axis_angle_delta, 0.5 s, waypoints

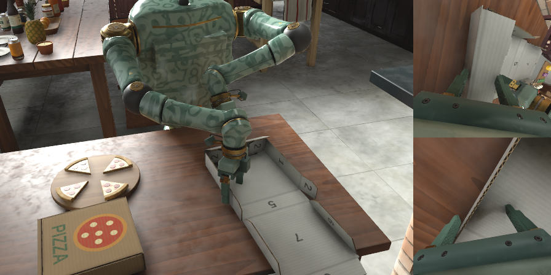R 613 -72 18, 4 -4 -100, -64 77 -6, 95. L 457 12 75, 58 4 -82, 82 -8 57, 56. Base. Camera 1359 -466 718, -78 33 -53, 41 91 -3

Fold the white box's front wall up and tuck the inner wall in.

right position: 0.0 -0.2 -1.0; rotation: -0.89 -0.32 0.32 2.1; gripper: 9.5
left position: -0.1 0.3 -0.7; rotation: -0.17 0.99 0.00 15.6; gripper: 5.6
